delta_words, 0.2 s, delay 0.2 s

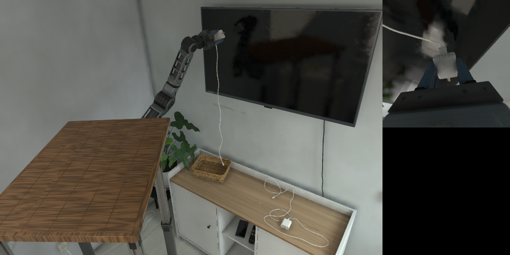R 129 356 1631, 75 0 66, -37 -83 41, 47. Camera 1420, -4 50 86, 100 8 0

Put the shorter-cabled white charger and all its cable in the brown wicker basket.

R right 1 down 24 away 1 tipnear 2 tipleft 3 close 10
